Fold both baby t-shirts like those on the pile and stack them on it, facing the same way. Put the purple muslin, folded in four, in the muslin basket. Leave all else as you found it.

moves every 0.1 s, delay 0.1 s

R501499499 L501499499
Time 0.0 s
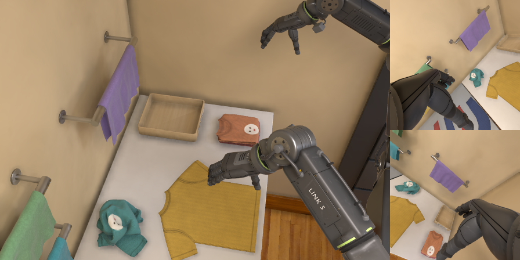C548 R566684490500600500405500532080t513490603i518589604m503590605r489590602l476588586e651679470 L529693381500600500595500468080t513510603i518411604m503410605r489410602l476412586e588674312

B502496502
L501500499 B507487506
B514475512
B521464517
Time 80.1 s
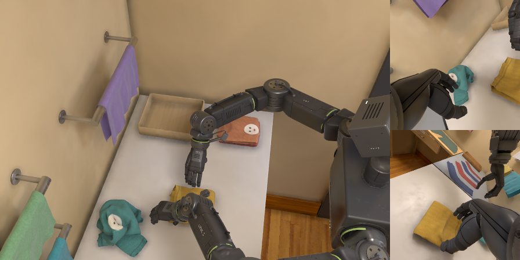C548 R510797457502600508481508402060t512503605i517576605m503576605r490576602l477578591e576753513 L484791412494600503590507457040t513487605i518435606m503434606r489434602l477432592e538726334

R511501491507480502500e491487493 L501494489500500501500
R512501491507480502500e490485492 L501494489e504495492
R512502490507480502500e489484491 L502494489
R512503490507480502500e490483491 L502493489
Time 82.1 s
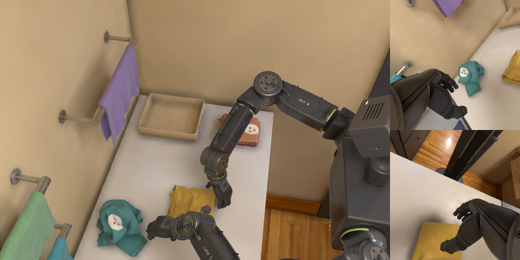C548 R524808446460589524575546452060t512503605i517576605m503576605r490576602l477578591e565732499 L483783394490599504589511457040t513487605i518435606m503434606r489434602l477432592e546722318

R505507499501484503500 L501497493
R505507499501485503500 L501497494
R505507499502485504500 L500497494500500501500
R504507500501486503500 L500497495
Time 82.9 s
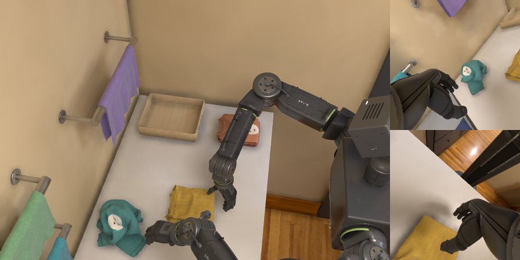C548 R525813446448585510583553481060t512503605i517576605m503576605r490576602l477578591e565733499 L483781390488599505589513457040t513487605i518435606m503434606r489434602l477432592e548722315

R503506500501489502500 L501498496
R502505501501490502500 L501498496
R502503500
hold
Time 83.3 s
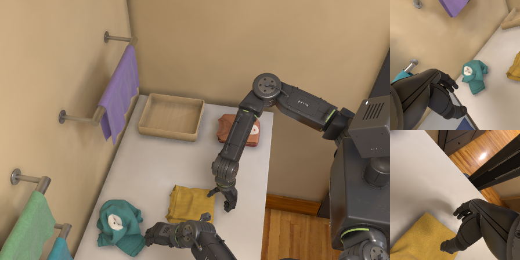C548 R526815445445583505583555492060t512503605i517576605m503576605r490576602l477578591e565734499 L483781389488599506589514457040t513487605i518435606m503434606r489434602l477432592e548723313

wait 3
R501499501
L501499502
R501500502
R501500501
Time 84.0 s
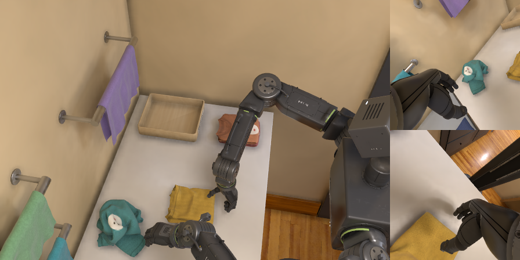C548 R526815445445583505583556492060t512503605i517576605m503576605r490576602l477578591e565734499 L482781389488599506589514457040t513487605i518435606m503434606r489434602l477432592e548723314

hold
hold
R499500500500500498500t500501500i500497500m500497500r500497500l500497501
R496502501500500495500t500507500i500495500m500495500r500495500l500495501
R494503501500500492500t500509500i500495500m500495500r500495500
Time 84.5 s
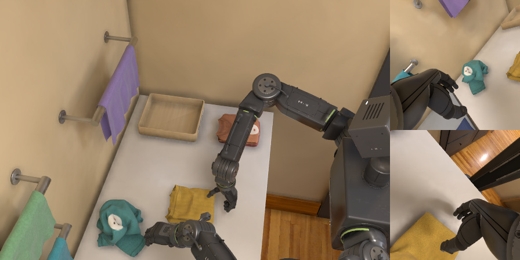C548 R525815446447584505584554492055t512505605i517573605m503573605r490574602l477574592e564735499 L483781389488599506589514457040t513487605i518435606m503434606r489434602l477432592e548723314

R493504501499500490500t500503500i500495500m500495500r500495500l500495500
R493505500499500489500t500502500i500495500m500495500r500495500l500496500e491503485
R493506500498500488500t500502500i500498500m500499500e490503483
R493507500499500488500t501514498i500493500m500497500e490505482 L502499500
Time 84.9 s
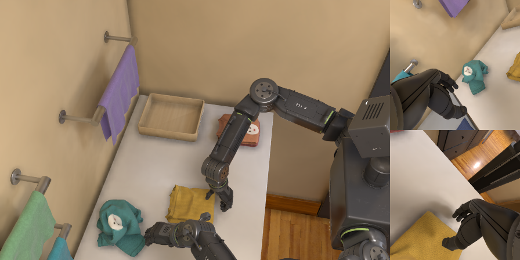C548 R523817446459591504591542492044t512510605i517567605m503568605r490568602l477569592e561736495 L482781389488599506589514457040t513487605i518435606m503434606r489434602l477432592e548723314

R494508501499500488500t500499500i500499500m500499500e490506481
R494510501499500490500t500498500e490508481
R494511501499500492500e490509481
R495511501499500493500e492511484
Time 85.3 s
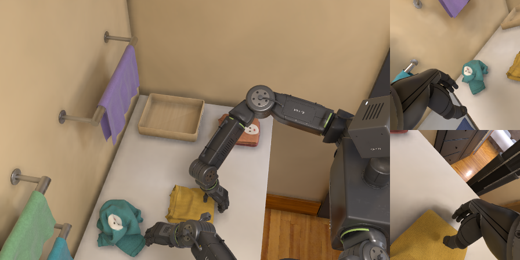C548 R521821446471596503595529491041t512512605i517566605m503567605r490567602l477569592e558739488 L483781389488599506589514457040t513487605i518435606m503434606r489434602l477432592e548723314

R497511501499500493500e492510483
R498510500e494507486
R499509500500500497500e496506489
R500507500e497505492
